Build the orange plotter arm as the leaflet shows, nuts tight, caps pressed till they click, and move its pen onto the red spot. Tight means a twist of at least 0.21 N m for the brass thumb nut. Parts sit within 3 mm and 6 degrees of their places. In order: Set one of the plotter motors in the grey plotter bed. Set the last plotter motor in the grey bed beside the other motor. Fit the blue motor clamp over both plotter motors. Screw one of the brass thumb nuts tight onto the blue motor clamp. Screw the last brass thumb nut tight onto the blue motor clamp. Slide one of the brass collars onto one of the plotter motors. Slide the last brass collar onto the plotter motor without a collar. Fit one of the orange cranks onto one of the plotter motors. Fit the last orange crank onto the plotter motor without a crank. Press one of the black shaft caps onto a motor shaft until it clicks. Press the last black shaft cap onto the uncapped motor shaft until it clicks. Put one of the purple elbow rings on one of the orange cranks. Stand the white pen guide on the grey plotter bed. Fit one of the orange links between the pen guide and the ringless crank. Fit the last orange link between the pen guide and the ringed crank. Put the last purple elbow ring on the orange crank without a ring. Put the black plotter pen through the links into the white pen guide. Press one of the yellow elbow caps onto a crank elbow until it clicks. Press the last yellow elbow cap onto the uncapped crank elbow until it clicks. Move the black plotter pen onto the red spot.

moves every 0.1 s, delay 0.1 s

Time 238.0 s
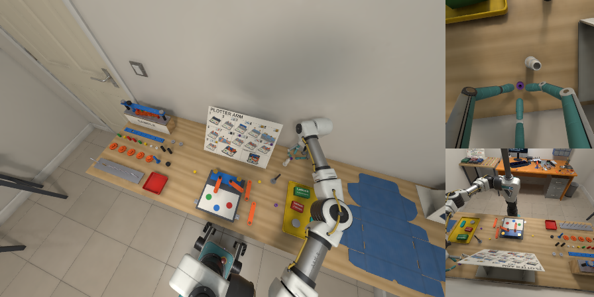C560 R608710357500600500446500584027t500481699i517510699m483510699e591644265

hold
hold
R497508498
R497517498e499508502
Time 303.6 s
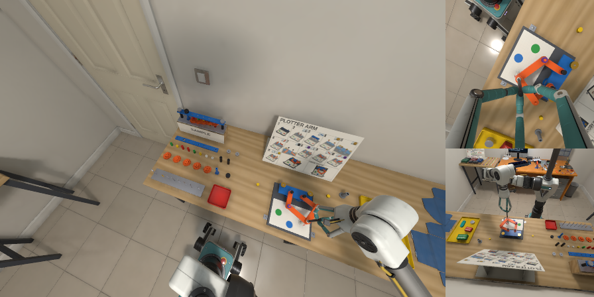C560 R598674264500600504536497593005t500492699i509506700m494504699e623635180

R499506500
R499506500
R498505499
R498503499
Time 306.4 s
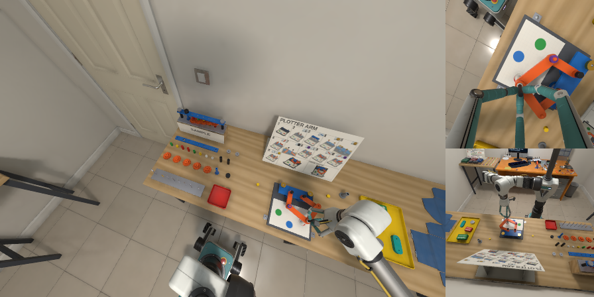C560 R600691264500600504536497593005t500492699i509506700m494504699e624641176

R499503500
hold
R498501499
hold
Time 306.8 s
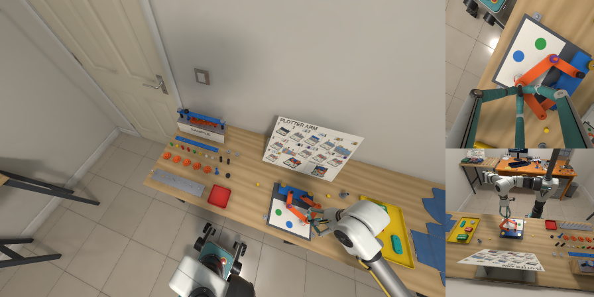C560 R600692264500600504536497593005t500492699i509506700m494504699e624641176

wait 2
R499499500
Rt501507498i488491495m507497497
Rt500502499i496497498m502499499
Rt500499500i501500500m499500500
Rt500499500i501501500m499501500
Rt500498500i501501500m499501500
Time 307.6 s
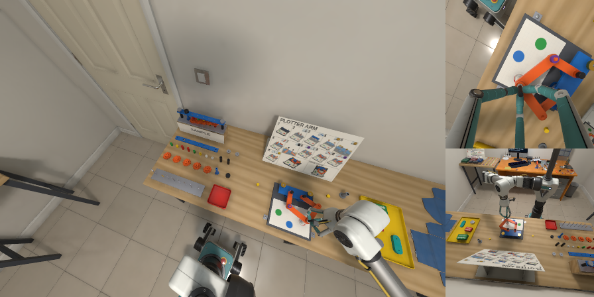C560 R600692264500600504536497593008t500490699i510507700m493504699e624641176

Rt500498500i502501500m498501500
Rt500494500i505502500m494503500
Rt500494500m494504500
Ri502500499m495503500
hold
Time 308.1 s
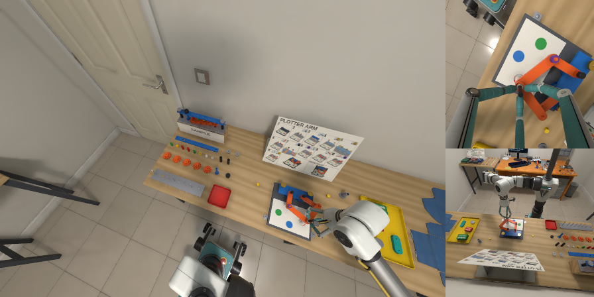C560 R600692264500600504536497593020t500484699i515509700m487508699e624641176

hold
hold
R499487500t500496500i504502500m496502500
R501475502
R513468511500498500500
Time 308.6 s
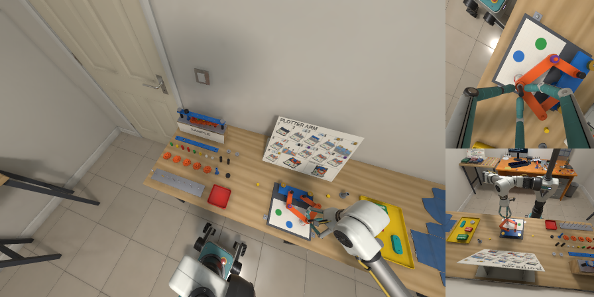C560 R600692264500600504536497593023t500482699i515509699m485509699e624641176

R529472522500496500500
R545488534499492500500e502492527
R556505542499489500500e502496531
R562519546499487499500e502499536
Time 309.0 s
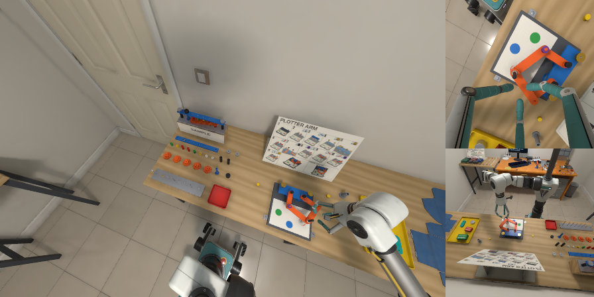C560 R610684272499600503531497595029t500479699i518510699m482511699e624638184

R564527547499486499500
R563533546499485498500
R560538543499485498500
R551540537500485498500
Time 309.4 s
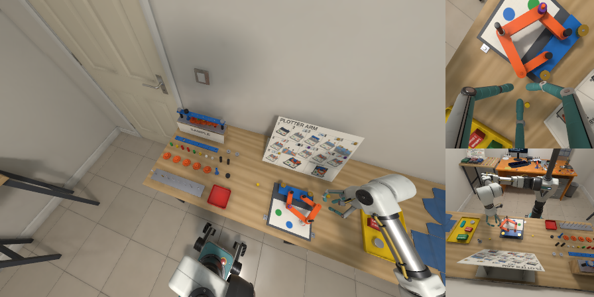C560 R628691285498600501518499598030t500479699i518510699m482511699e624638194

R542541530500485498500
R530536522500487498500
R519530515500490498500e498508518
R510519508e499505511
